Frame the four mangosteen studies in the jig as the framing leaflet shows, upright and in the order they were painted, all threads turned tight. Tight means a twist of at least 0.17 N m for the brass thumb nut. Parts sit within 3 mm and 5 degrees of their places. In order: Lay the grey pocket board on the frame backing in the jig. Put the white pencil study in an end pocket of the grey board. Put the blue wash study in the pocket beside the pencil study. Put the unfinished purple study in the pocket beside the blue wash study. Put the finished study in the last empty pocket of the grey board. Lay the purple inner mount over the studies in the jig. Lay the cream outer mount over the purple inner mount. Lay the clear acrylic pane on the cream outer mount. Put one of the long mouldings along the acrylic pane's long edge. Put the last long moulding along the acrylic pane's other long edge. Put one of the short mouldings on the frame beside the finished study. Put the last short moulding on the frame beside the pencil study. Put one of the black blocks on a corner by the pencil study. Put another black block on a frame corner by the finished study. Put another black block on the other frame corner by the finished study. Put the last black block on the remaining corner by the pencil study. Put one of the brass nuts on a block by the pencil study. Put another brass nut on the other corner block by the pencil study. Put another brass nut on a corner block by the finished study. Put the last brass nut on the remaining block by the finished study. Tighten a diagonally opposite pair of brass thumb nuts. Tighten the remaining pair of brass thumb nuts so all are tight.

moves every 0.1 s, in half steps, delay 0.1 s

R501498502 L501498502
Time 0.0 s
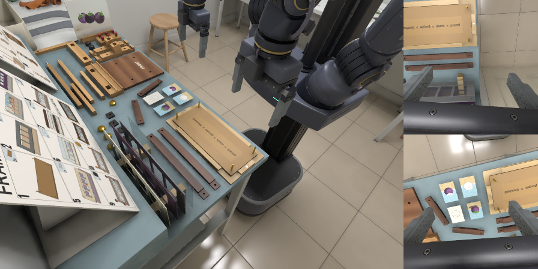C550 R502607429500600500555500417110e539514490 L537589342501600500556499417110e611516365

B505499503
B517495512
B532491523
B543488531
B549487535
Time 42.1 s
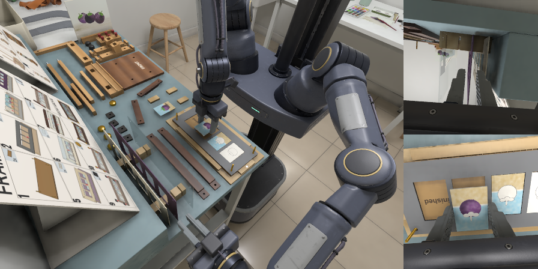C550 R518653382500600500566500425049e508527421 L502647301437526573425504434016e590597308

R499500503
hold
hold
R503506505
R505512508
R506516510
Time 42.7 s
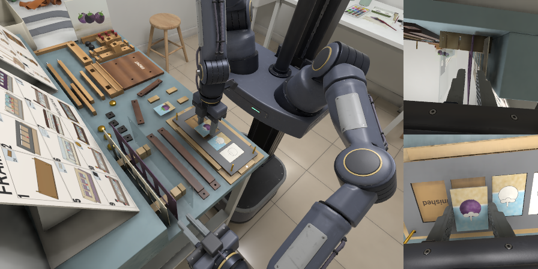C550 R518655383500600500566500425049e509528419 L502647301437526573425504434016e590597308

R505516508
R503512505
R502508503
hold
hold
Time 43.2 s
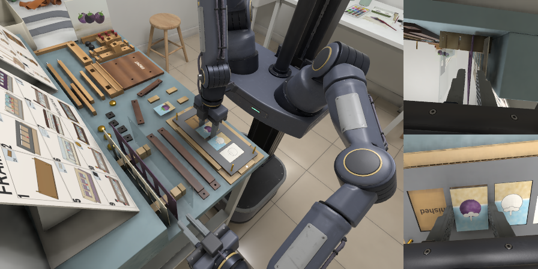C550 R519658384500600500566500425049e509529417 L502647301437526573425504434016e590597308

hold
R499500503500500500510
R499500503500500500509
hold
hold
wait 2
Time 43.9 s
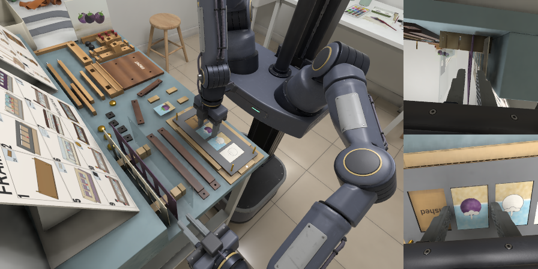C550 R519658384500600500566500425058e509529417 L502647301437526573425504434016e590597308

R501500502
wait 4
R499486503
R499470503
R494454506e483478541
R484446512500500500504
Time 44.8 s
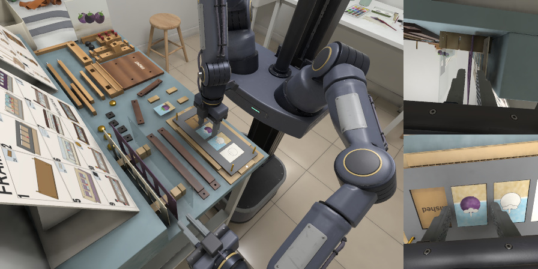C550 R519654384500600500566500425058e508526422 L502647301437526573425504434016e590597308

R461460529
R440480544
R425494554
R421498554
R418500558
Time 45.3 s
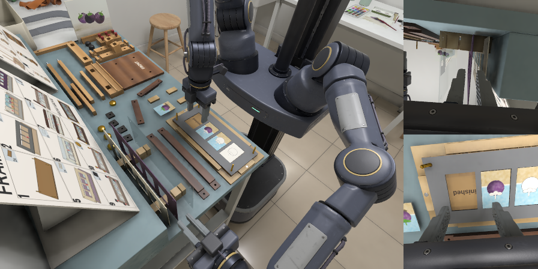C550 R505647393500600500566500425062e499522438 L502647301437526573425504434016e590597308

R418502558
R418502558
R424504555
R438514544
R455526533
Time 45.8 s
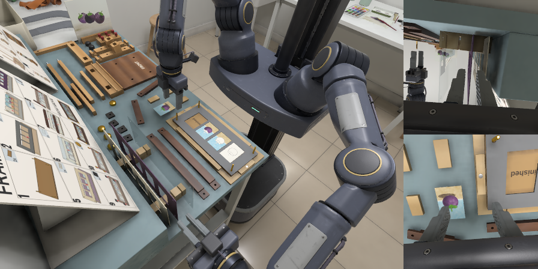C550 R483648408500600500566500425062e491524450 L502647301437526573425504434016e590597308

R477534519
R493532507
R499518503
R501504502
hold
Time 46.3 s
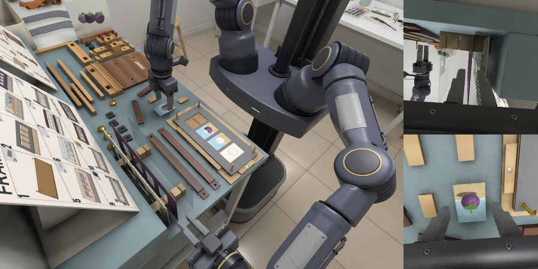C550 R479655411500600500566500425062e488527447 L502647301437526573425504434016e590597308

hold
R500516500
R500530500
R500528500
R499520503
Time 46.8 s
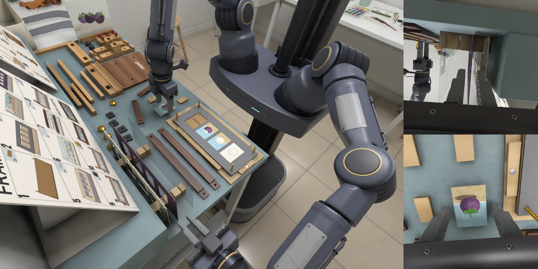C550 R479660411500600500566500425062e486530443 L502647301437526573425504434016e590597308

hold
R501502502
hold
R501500502500500500482
hold
hold
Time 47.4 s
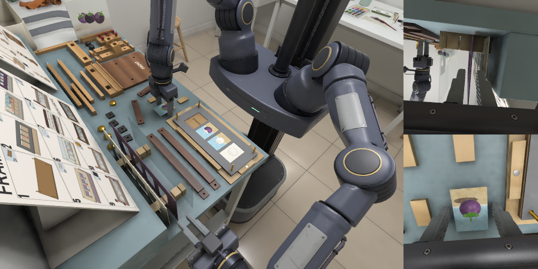C550 R479661411500600500566500425060e485531442 L502647301437526573425504434016e590597308

R501498502
hold
hold
R501498502500500500494
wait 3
R501488502
R501474502
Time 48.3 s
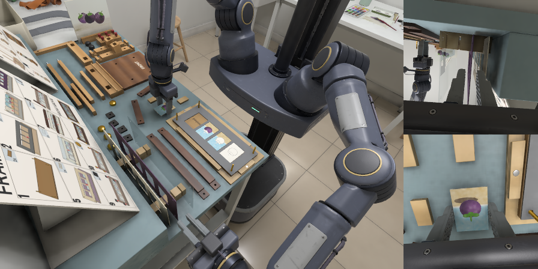C550 R479661411500600500566500425049e486530443 L502647301437526573425504434016e590597308

R503452501
R506436499
R524442490
R544458477
R565480461e521490480
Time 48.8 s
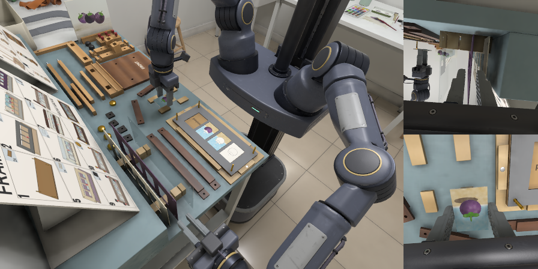C550 R482648409500600500566500425049e493522450 L502647301437526573425504434016e590597308

R581494452
R585500451
R583504455
R569516464
R546526476
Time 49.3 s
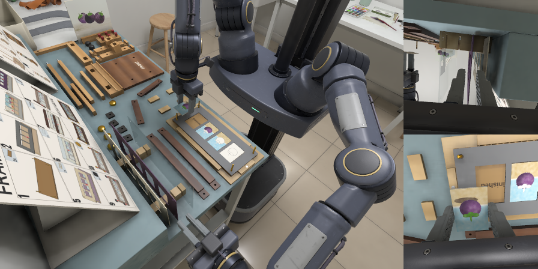C550 R503647397500600501566501425049e500522436 L502647301437526573425504434016e590597308

R523530488
R508530497
R501518502
R499506503
hold
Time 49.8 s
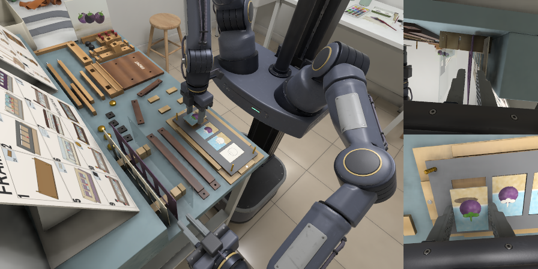C550 R508654394500600500566500425049e501525429 L502647301437526573425504434016e590597308

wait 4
R499498503
hold
hold
hold
R503506505
R507512507
R510516508
R509516506
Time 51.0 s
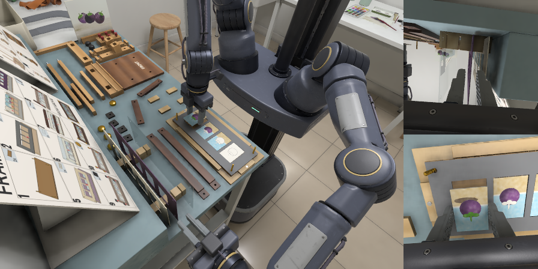C550 R508655395500600500567500425049e502526427 L502647301437526573425504434016e590597308

R503512505
R502508503
R499504503
hold
hold
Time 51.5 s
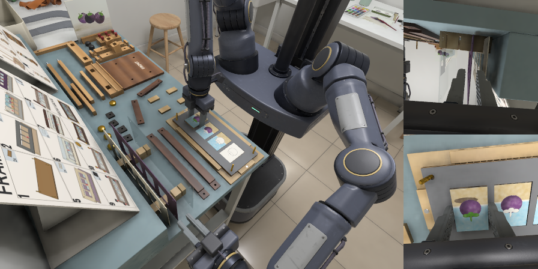C550 R509658395500600500566500425049e502527425 L502647301437526573425504434016e590597308

hold
R501498502498500501510
R501498502498500501509
hold
hold
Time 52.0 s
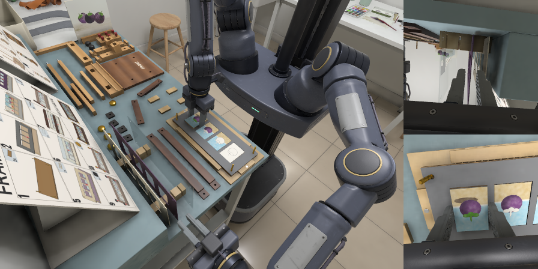C550 R509658395499600500566500425049e503527425 L502647301437526573425504434016e590597308

hold
hold
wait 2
R501486502 L497498507
R501468502 L491496513
R504446502 L486494518
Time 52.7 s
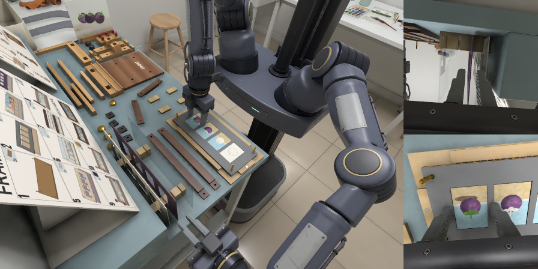C550 R509656395499600500566500425058e503525428 L502647302437526573425504434016e590597308

R510430501500498500460 L482496523
R521424496500496500460 L479496527
R530424491502496499460 L479496527
R538426488502496499500 L484496520
R539428487500496500464 L491498513500500500484
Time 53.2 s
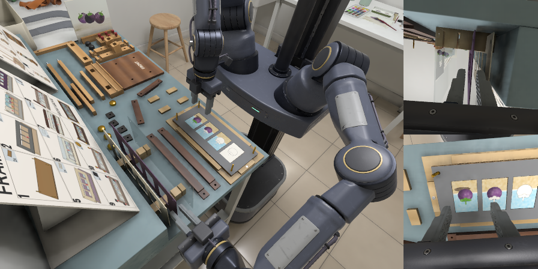C550 R514637393500600500568500427043e507516443 L496646308437526573425504434016e589595309

R541428486500494500500 L495498508
R541428486
R539428487499496498500
R538430488499494498500
R530446491
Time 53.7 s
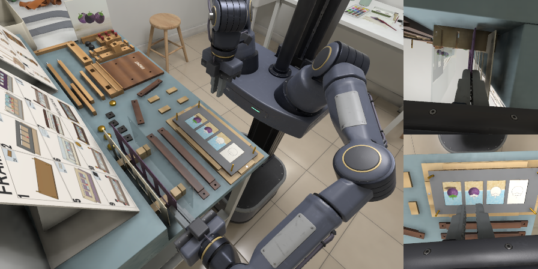C550 R525617389500600500571500430014e513512453 L495646309437526573425504434001e588595309

R522462493500498500500
R512480497
R506492501
hold
hold
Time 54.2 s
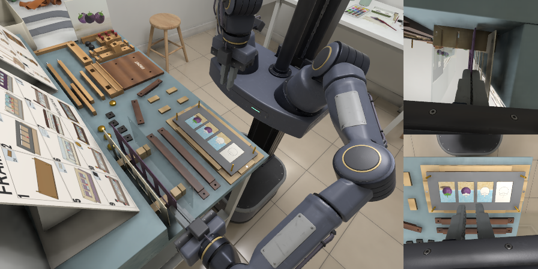C550 R529610388500600500573500431014e514512454 L495646309437526573425504434001e588595309

L501484502
L499466503
L499438503
L498416501
L498404501
